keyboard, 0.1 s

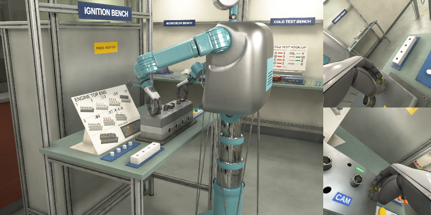R 129 417 1838, 0 100 -1, -75 0 66, 19, tips 16 28 124, 24 61 125, 6 63 125. L -45 416 1511, 0 100 0, -70 0 71, 19, tips 15 -28 124, 24 -62 125, 6 -62 125. Base. Camera 572, 0 25 97, 100 0 0

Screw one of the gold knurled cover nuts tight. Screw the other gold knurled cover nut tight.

R> e5 x15 L> e5 x15
